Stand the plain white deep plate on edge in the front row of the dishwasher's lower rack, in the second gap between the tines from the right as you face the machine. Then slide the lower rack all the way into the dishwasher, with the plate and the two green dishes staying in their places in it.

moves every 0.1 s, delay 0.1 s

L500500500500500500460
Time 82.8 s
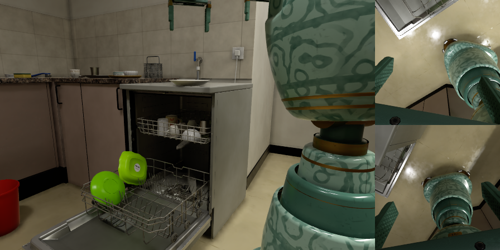C512 R578439517500600499597500523110e648391502 L501460458500600500598500521110e463430401

L500501502501499499460
L500504506502498497460
R501499499 L498508513503496494472
L496511519504495492500
L493514526506494490500
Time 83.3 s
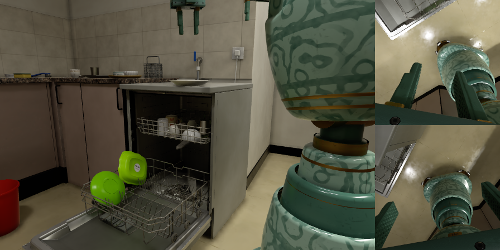C512 R578439517500600499597500523110e648391502 L500463462506600504596493526042e463429400

L490518533507493488500
L487520538508492487500
L486521540508491487500
L485520541508491487500
L484520542508491487500
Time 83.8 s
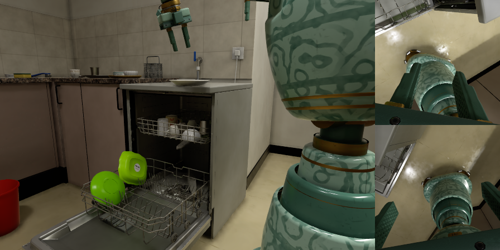C512 R578439517500600500597500523110e649391502 L494472479525595517589470535042e463431401

L483521541508491487500
L483520541509491488500
L484519540509491488500
L486519538508491487500
L487518537508491487500
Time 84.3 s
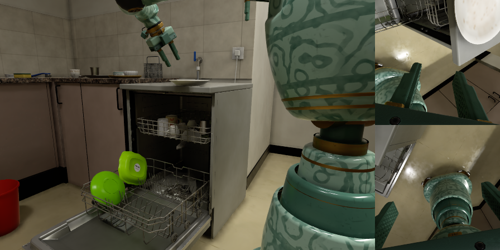C512 R578439517500600500597500523110e649391502 L484484503545581537570442542042e464445410

L489516535508491487500
L492514531508491488500
L495512526507491488500
L498509520506492489500
L500506515505494492500
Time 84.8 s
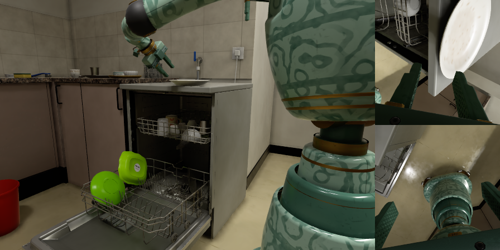C512 R578439517500600500597500523110e649391502 L479492519554565553549424542042e469459420

L501503510504495494500
L502501505503496495500
L502500502
hold
L500500500501500500500
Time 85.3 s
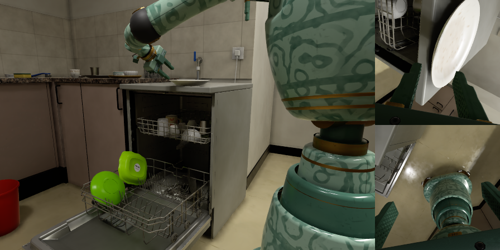C512 R578439517500600499597500523110e649391502 L479494524556555562537416541042e472463421

hold
hold
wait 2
L501499499
hold
hold
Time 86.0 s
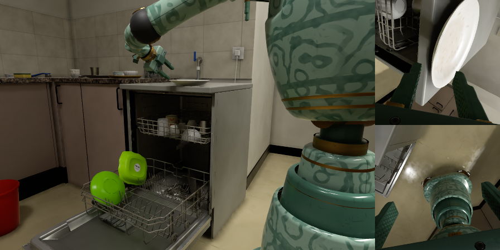C512 R578439517500600499597500523110e649391502 L479495524557554562537416540042e472464421

L501499500500500500476
L502503503
L504507506
L506510508
L507511510
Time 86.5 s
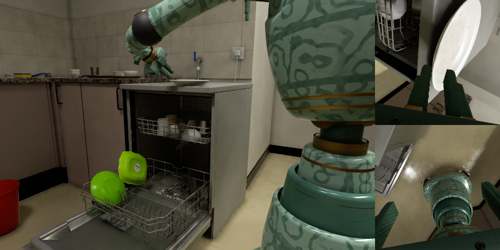C512 R578439517500600499597500523110e649391502 L480497526557554562537416540018e473465423

L509511512
L510511512
L511509511
L510507510
L508505508
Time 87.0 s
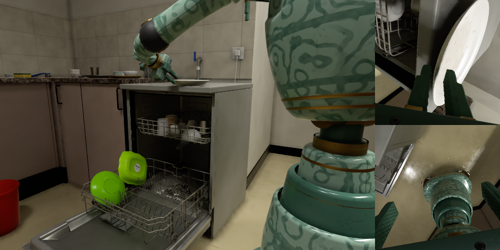C512 R578439517500600499597500523110e648391502 L485503532557554562537416540018e477469429

L507503506
L504502504
L502501503
hold
L501500500
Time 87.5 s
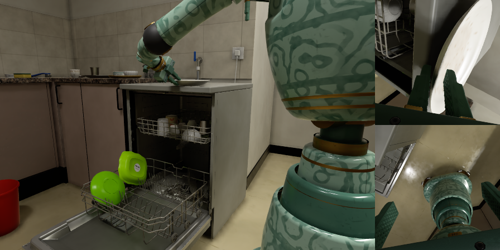C512 R578439517500600499597500523110e649391502 L487505535557554562537416540018e479470432

L501500499500500500482
hold
hold
hold
hold
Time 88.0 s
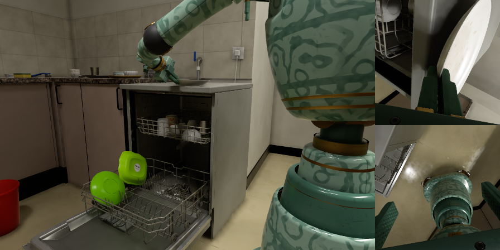C512 R578439517500600499597500523110e649391502 L488504535557554562536416540003e479470432

hold
L499494497497498500500
L497487494496497499500
L495479490495496498500
L493473486493494497500
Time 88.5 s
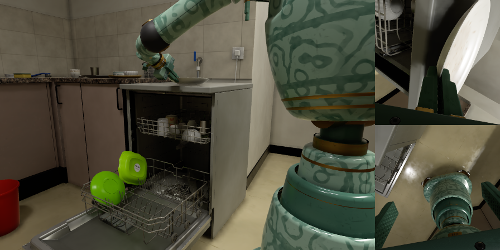C512 R578439517500600499597500523110e649391502 L487502534555556562535417544003e477469430

L490467480490492496500
L488462475488491494500
L487462470487490494500
L487464465486489494500
L488469461486489494500
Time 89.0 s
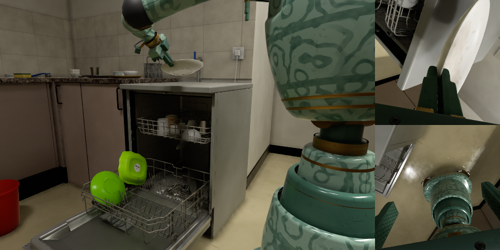C512 R578439517500600499597500523110e649391502 L481483520549565558517427566003e468455419

L488475457486489495500
L488484454486490495500
L490493453486490494500
L492504453486489494500
L493513454486489494500
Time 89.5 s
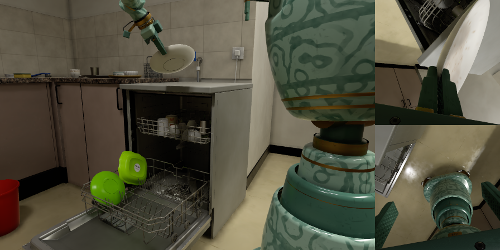C512 R578439517500600499597500523110e649391502 L475474498545574550497445583003e464432399

L495522458485489494500e506470482
L497529463485489495500
L498534468486489495500
L500536473486489495500
L501537478486489495500
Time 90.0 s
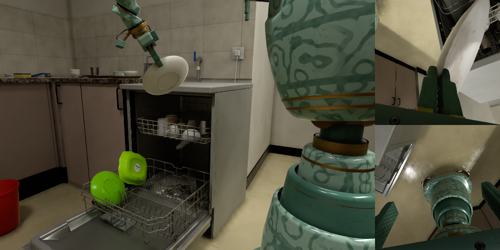C512 R578439517500600499597500523110e649391502 L473489475544582538470474592003e466416390

L502538481486490495500
L503539485486489495500
L503538488486489495500
L503538491487489495500
L504537493487489496500
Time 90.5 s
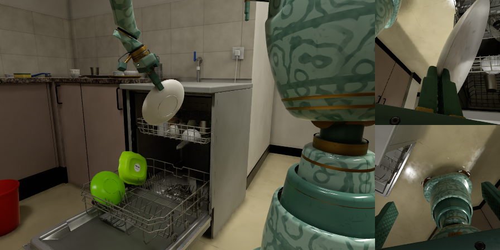C512 R578439517500600499597500523110e649391502 L474511467546585524450503586003e464424394

L505535495487490496500
L504533496487490495500
L504528498489491496500
L503522500492493498500
L502516500494495498500
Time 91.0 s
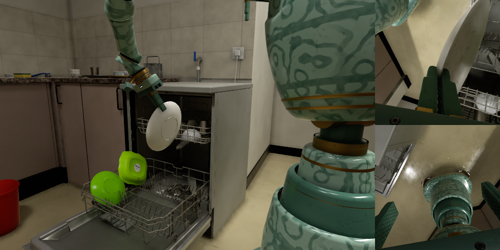C512 R578439517500600499597500523110e649391502 L476530465550585513436527572003e464441399

L502510500496497498500
L501504500498498499500
hold
hold
L501500500
R500502500 L500502500
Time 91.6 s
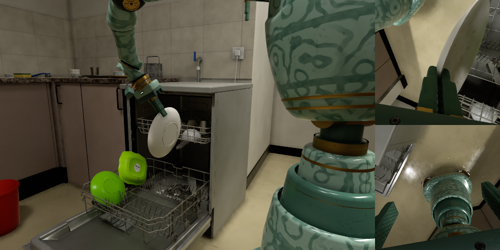C512 R578439517500600499597500523110e649391502 L477534465552585510433532567003e465447401

R500507500e500506502 L500506499e499504501
R500512500e500511503 L500511499e498508502
R500516501e501515505 L501515500e498512502
R500519501e501517506 L500518500500500500500e498515503
R500522500499500500500e501520507 L500522500e498518504
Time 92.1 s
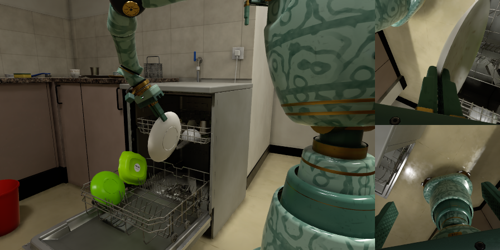C512 R578445518500600499597500523110e649395503 L477539465552585510433532567003e465451402

R500526500e501524509 L501526499e498521505
R500525500e502523509 L500524500e498519505
R501521500e502520508 L500520500500500500500e498515505
R501517499e501518507 L500517499e498513504
R500518499e501519507 L500518499e498513504
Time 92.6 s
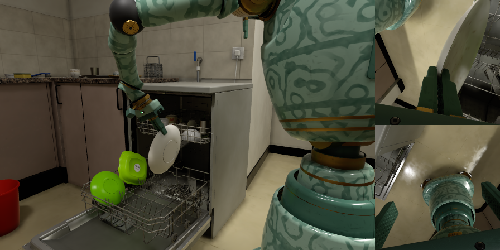C512 R578458518500600499597500523110e649407508 L477553465552585510434533567003e464461405

R500519500e501519508 L501518499e497513505
R500520500e501520508 L500519500e497513505
R500520500e501521509 L500519500e497514506
R500519500e501521509 L501519499e497513507
R500518499e501519508 L500518499e497511507
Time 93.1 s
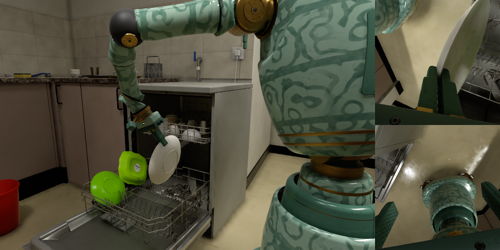C512 R578469518500600499597500523110e650418512 L477564465551585510434532567003e462469407

R501520499e501519508 L500518500500500500500e497513507
R501520499e501520509 L500519499e497513508
R500519500e500521509 L500519499e497512509
R500518500e500520509 L501518500e497511509
R500519499e500520509 L500518500e498512509
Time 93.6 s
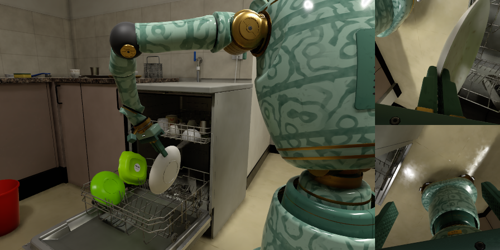C512 R578480518500600499597500523110e650429517 L477575464552585509434533567003e461475411

R500518499e500519509 L500517499e498511508
R500516499e500517508 L500516499e498510508
R501515499e500516507 L500515499e498510508
R501515499e500516507 L501514500e498510508
R500515499e500517507 L500515500e498510509
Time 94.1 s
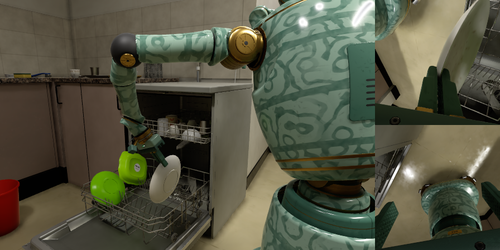C512 R578490518500600499597500523110e650439522 L477584464551585509434533567003e460481416

R500518499e499519509 L500518500e498511511
R500518499e500519509 L500517500500499499500e498511511
R501515499e500516507 L500515499e498509509
R501514498e500517508 L500515500e498509510
R500514499e499517508 L501514500e499508510
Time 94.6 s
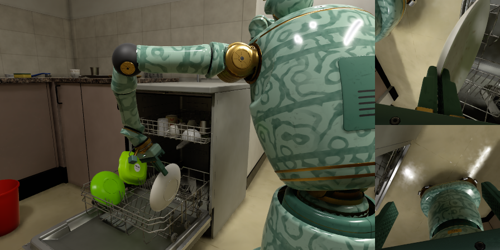C512 R578499518500600499597500523110e650449526 L477594464552585510433533567003e458487421

R500510499e499514506 L500510500e499506509
R501506497501500500500e500510504 L500506500501500500500e499502507
Re500504501 Le499500503
hold
R500499499
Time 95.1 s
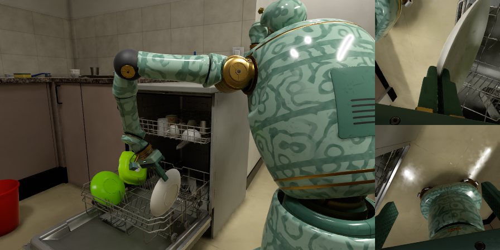C512 R578504518500600500597500522110e649455529 L477599465552585510433532567003e458489425

hold
hold
L500504504500500501500
L499510508
L499515509500500501500
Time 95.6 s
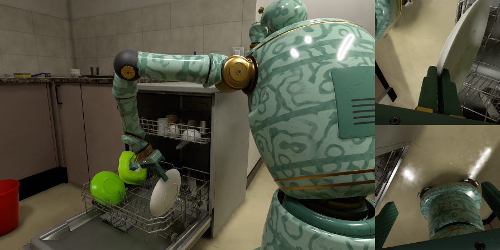C512 R578504517500600500597500523110e649455529 L477599465551585510433532567003e458490425

L498519509500499502500
L496523507
L494525506501500501500
L495526504502500502500
L497525502503500503500
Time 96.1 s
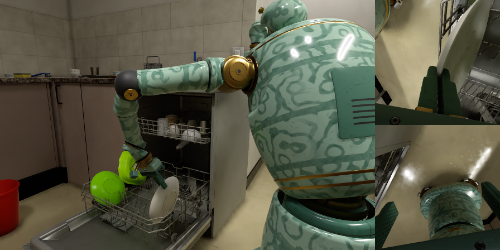C512 R578504517500600500597500523110e649455529 L475611470550586510432531567003e459506422

L498521501503500504500
L499516501502500504500
L499511501
L499508501501500501500
hold
